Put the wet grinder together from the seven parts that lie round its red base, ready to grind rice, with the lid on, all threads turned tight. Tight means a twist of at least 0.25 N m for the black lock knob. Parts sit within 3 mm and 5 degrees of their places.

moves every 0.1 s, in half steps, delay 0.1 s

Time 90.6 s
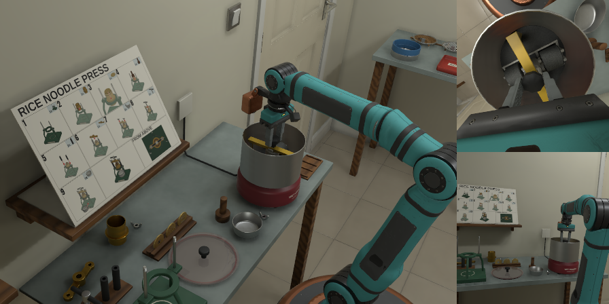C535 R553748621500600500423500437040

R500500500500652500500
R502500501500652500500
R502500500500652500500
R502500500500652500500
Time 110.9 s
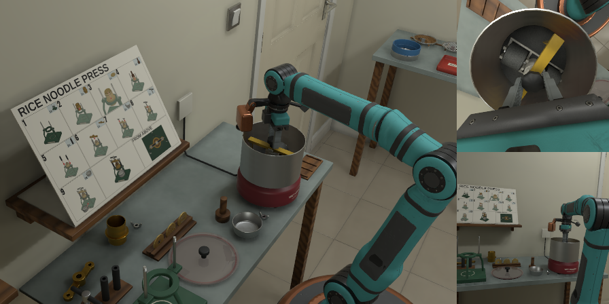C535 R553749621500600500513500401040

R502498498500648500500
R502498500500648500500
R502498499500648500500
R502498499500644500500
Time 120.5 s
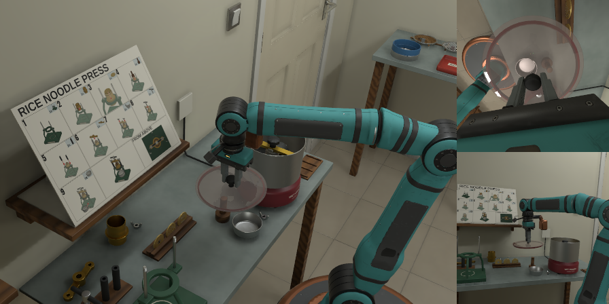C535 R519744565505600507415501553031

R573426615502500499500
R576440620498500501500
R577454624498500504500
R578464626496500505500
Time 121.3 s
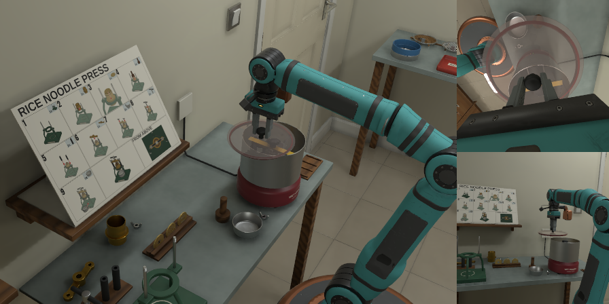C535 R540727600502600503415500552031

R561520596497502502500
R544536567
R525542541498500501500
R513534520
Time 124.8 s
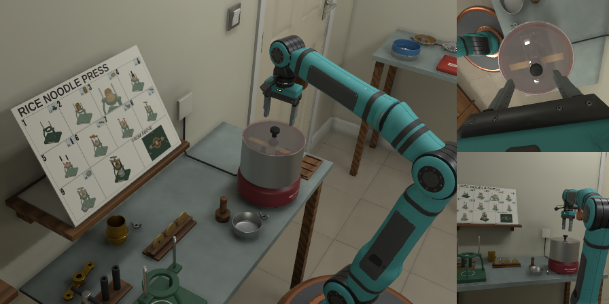C535 R556724620500600500415500553080

R543420471
R537442477
R524468485
hold
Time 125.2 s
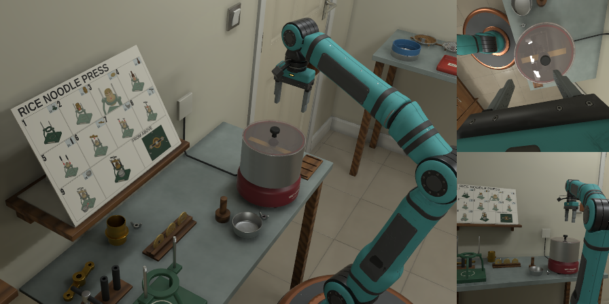C535 R563710615500600500415500553080

hold
hold
hold
hold
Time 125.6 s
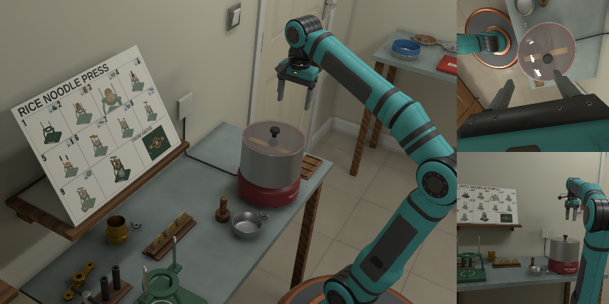C535 R564708615500600500415501553080

hold
hold
hold
hold
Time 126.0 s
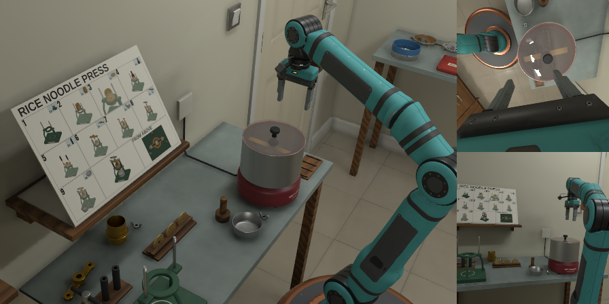C535 R564708615501600500415501553080

hold
hold
hold
hold
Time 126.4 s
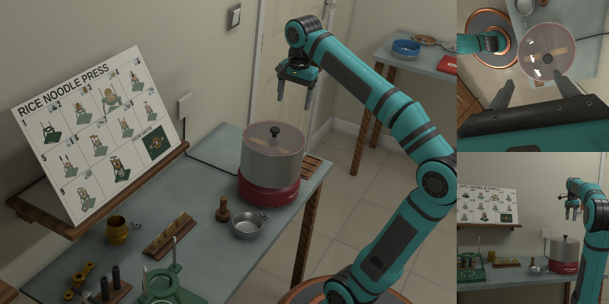C535 R564708615501600500415501553080

done
